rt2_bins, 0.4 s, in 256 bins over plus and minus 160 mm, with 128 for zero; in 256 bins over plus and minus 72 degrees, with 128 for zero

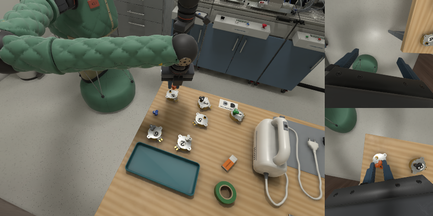R 840 -326 79, -14 22 -97, 84 55 0, 21. L 767 -124 125, 0 0 -100, 0 -100 0, 110. Camera 1015 -766 560, -26 53 -81, 86 50 5

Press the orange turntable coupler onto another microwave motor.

0 116 132 117 128 128 147 255 128 128 128 128 128 128 0
